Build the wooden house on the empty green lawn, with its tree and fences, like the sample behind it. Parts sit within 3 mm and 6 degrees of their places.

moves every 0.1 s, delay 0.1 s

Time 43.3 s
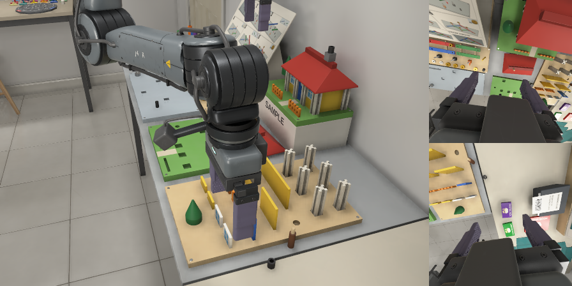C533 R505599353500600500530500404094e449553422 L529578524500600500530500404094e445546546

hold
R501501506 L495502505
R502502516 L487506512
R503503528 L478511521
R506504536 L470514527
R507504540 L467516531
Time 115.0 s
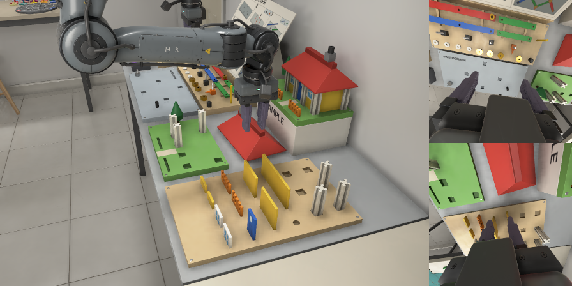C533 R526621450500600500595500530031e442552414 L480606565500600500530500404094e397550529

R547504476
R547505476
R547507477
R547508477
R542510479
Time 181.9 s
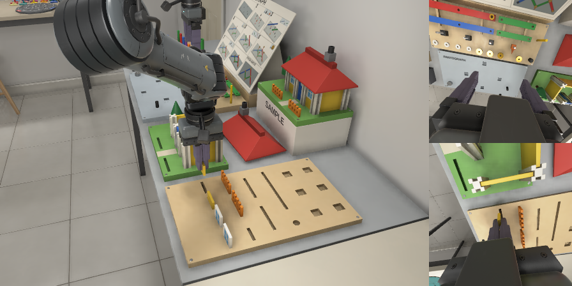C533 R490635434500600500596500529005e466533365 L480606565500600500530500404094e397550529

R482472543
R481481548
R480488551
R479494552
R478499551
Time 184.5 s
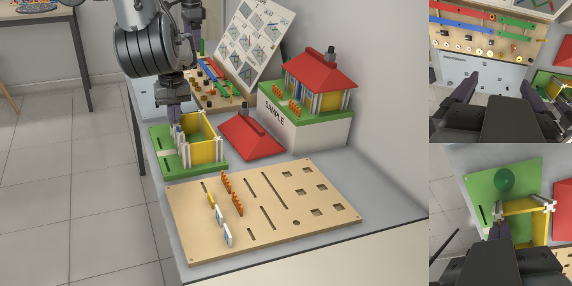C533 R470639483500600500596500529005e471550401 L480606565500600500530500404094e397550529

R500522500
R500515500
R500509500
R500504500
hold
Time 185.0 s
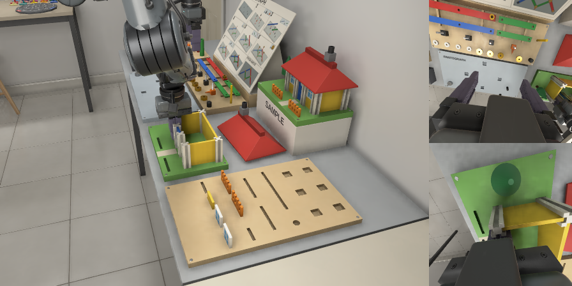C533 R470648483500600500596500529005e474550405 L480606565500600500530500404094e397550529

hold
R500500500500500500512
hold
hold
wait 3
R500495500
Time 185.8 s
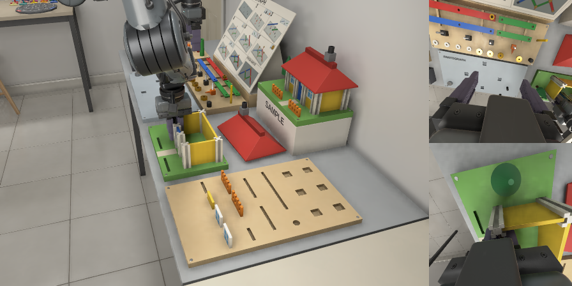C533 R470648483500600500596500529017e474550405 L480606565500600500530500404094e397550529

R500487500
R500474500
R500460500
R502454495
R505456485
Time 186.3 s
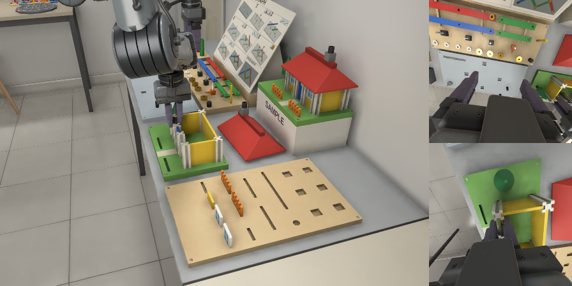C533 R470634483500600501596500529017e471550401 L480606565500600500530500404094e397550529

R511469470
R517486456
R521499449
R521506448
R520509449
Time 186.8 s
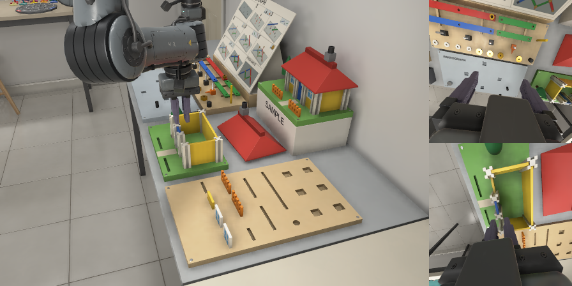C533 R478624463500600501596500529017e459546385 L480606565500600500530500404094e397550529

R519512450
R519514451
R519516451500499500500
R519518451
R519520452
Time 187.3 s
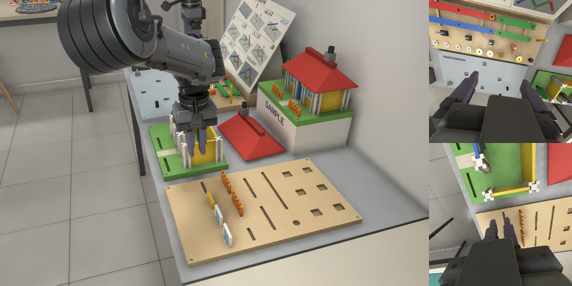C533 R488632435500600500596500530017e467533365 L480606565500600500530500404094e397550529

R517521458
R513521466
R509519476
R505514487
R502509495
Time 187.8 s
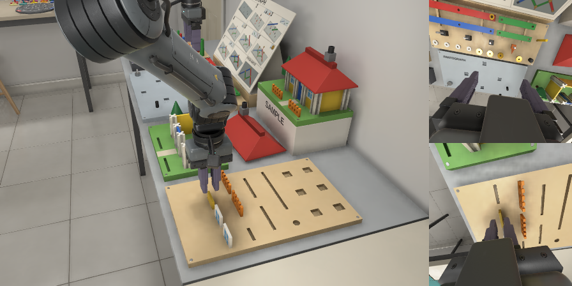C533 R496643416500600500596500529017e470526359 L480606565500600500530500404094e397550529

R500507499
R500505500
hold
hold
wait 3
R500511501
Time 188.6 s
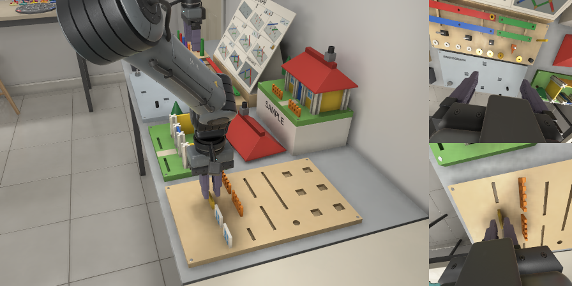C533 R496645416500600500596500530017e470527360 L480606565500600500530500404094e397550529

R499520501499500500500
R499516502
R501507501
hold
R500501499
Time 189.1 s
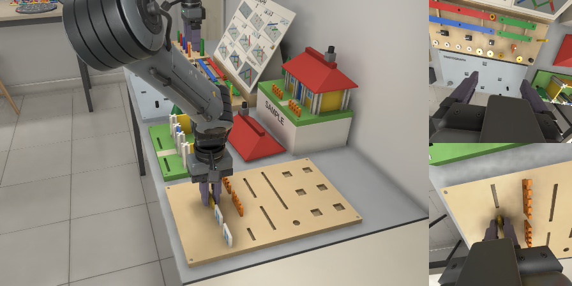C533 R496651416500600500596500530017e470531363 L480606565500600500530500404094e397550529

R499501500500500500483
hold
hold
hold
hold
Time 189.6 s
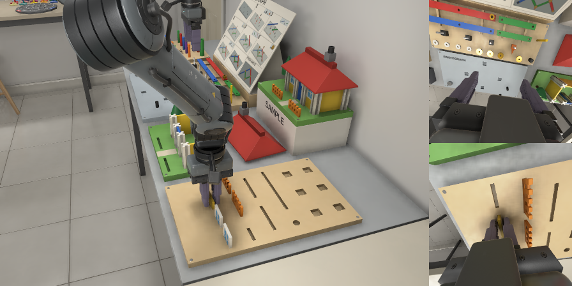C533 R496652416500600499596500530009e470531363 L480606565500600500530500404094e397550529

hold
R500498500
R500491500
R500483501
R496472509
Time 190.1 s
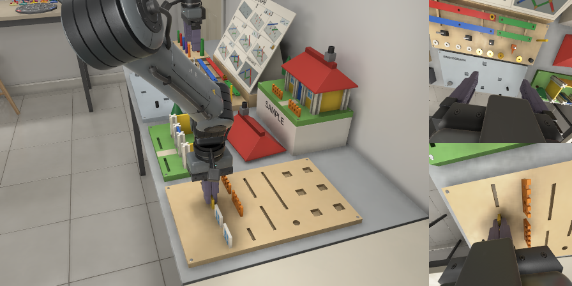C533 R496649416500600500596500530005e470530362 L480606565500600500530500404094e397550529

R492464520
R487464530
R483469538
R481475544
R480480546
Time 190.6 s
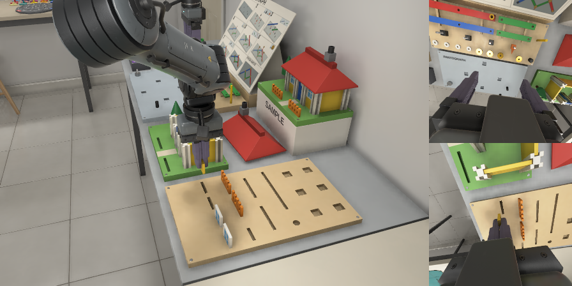C533 R489631431500600500596500530005e468528361 L480606565500600500530500404094e397550529

R480484547
R480488546
R483496540
R486502532
R491507520501500500500
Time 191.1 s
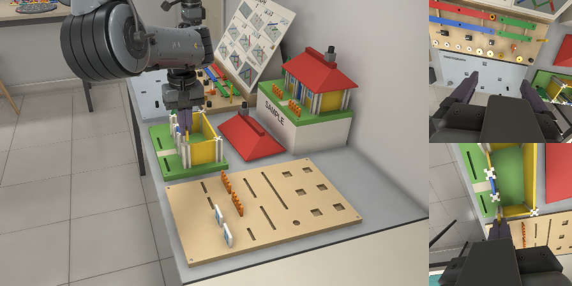C533 R479625455500600499596500529005e462541375 L480606565500600500530500404094e397550529

R496509509
R500508501
R500505500
R500503500
hold
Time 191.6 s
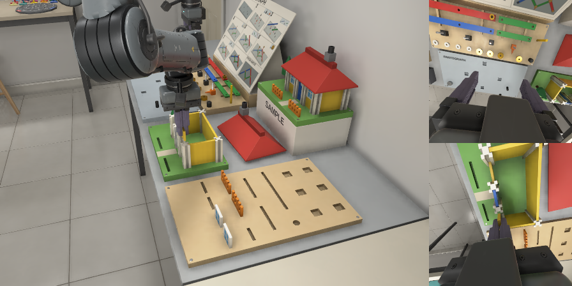C533 R477629458500600500596500530005e465542378 L480606565500600500530500404094e397550529

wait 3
R499501500500500500504
R499503500
R500505500
R501507500
R501512500
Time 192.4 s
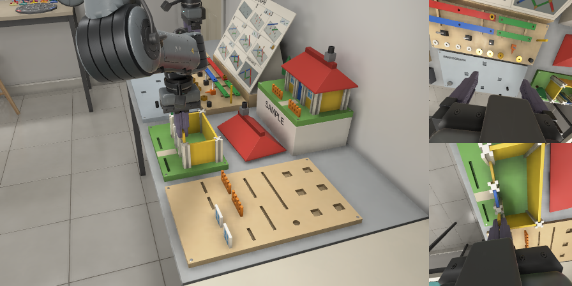C533 R477631458500600500596500529005e466542378 L480606565500600500530500404094e397550529

R500518500
R499522501500501500500
R500525501
R500525500
R501522499
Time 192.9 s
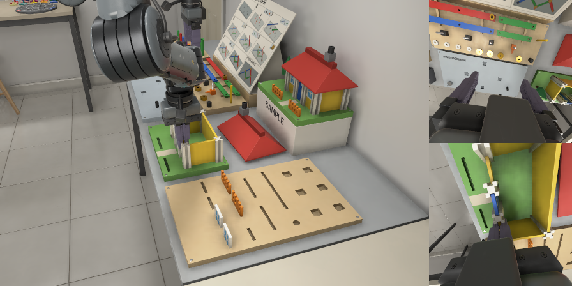C533 R477641458500600500596500529005e470543381 L480606565500600500530500404094e397550529

R500515499
R500508500
R499504500
hold
hold
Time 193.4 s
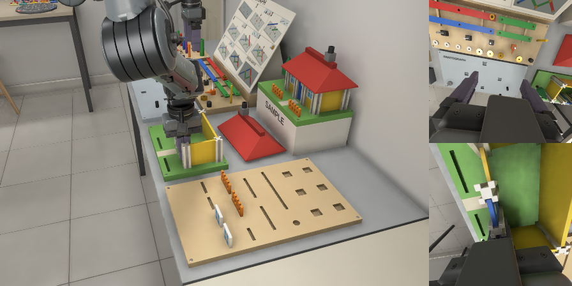C533 R477648458500600500596500529005e472544384 L480606565500600500530500404094e397550529

hold
R500500500500500500512
hold
hold
hold
hold
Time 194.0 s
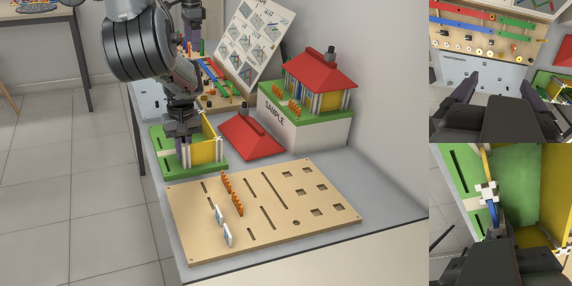C533 R477648458500600500596500529017e472544384 L480606565500600500530500404094e397550529

hold
R500496500
R500489500
R500478500
R500465500
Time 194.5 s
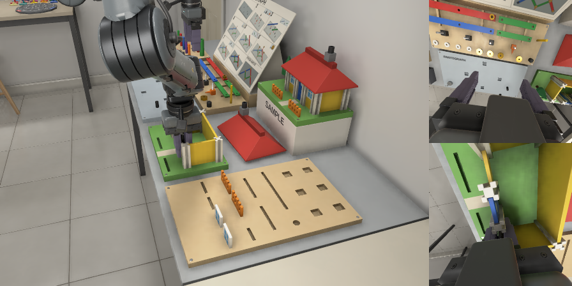C533 R477645458500600500596500529017e471544383 L480606565500600500530500404094e397550529

R502457497
R504456491
R508467479
R514483464e495485476
R519494454
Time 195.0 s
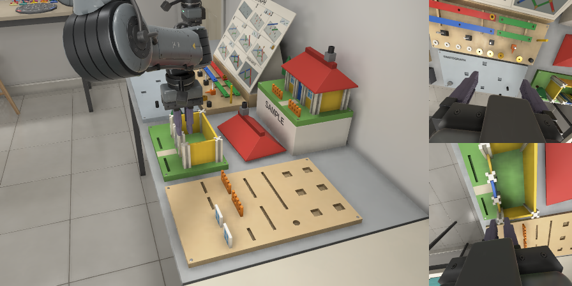C533 R480625452500600501596499529017e463540375 L480606565500600500530500404094e397550529

R520500452
R518505454
R518507455
R519509454500499500500
R519512454
